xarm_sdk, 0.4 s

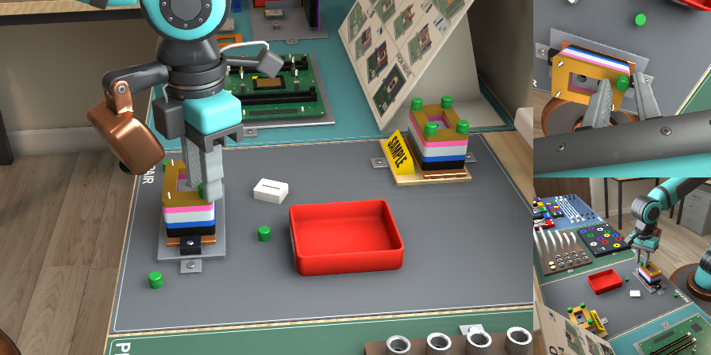R 547 242 83, 0 0 -100, 82 -57 0, 27. Camera 851 -328 506, -31 78 -55, 94 35 -3
arm.set_servo_cartesian([546.7, 242.3, 83.0, 179.9, 0.1, 55.0])
arm.set_gripper_position(207)

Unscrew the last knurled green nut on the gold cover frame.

arm.set_servo_cartesian([547.0, 242.0, 80.8, 180.1, 0.1, 59.5])
